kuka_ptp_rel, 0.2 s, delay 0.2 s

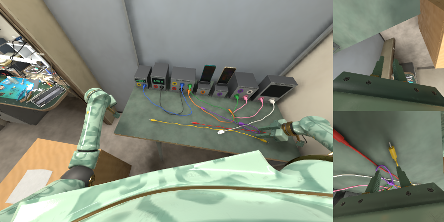R joints -27 59 14 67 118 -68 -69, 254 -609 32, 31 27 -91, -68 73 -1, 43. L joints 23 6 -14 95 26 -109 77, 531 253 125, 44 25 -87, -51 86 -1, 26. Torso joints 430. Base. Head -11 57. Camera 107 -14 654, 54 -10 -84, -19 -98 0

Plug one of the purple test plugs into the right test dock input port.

R: PTP_REL {A1 2.81, A2 2.03, A3 -4.21, A4 5.36, A5 -3.33, A6 2.19, A7 6.19}
R: GRIP(40.8)
L: PTP_REL {A1 -0.04, A2 0.01, A3 0.02, A4 0.07, A5 0.02, A6 -0.02, A7 0.00}
